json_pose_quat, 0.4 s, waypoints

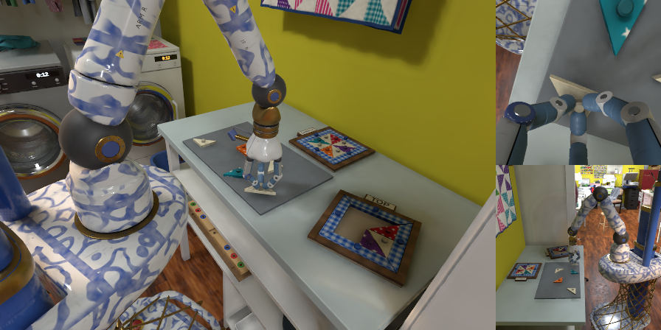R 363 -160 46, 0 0 -100, 89 -45 0, 9, tips 0 -12 146, 12 7 146, -11 6 146. Base. Camera -168 -445 520, 70 43 -57, 55 -83 4
{"arm": {"position": [0.363, -0.160, 0.046], "rotation": [0.000, 0.851, 0.525, 0.001], "gripper": 0.009, "thumb": [0.000, -0.012, 0.146], "index": [0.012, 0.007, 0.146], "middle": [-0.011, 0.006, 0.146]}, "base": [0.000, 0.000, 0.000]}

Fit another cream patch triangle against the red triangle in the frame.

{"arm": {"position": [0.377, -0.199, 0.086], "rotation": [0.003, 0.852, 0.523, 0.002], "gripper": 0.000, "thumb": [0.000, -0.007, 0.144], "index": [0.006, 0.004, 0.143], "middle": [-0.005, 0.003, 0.143]}}
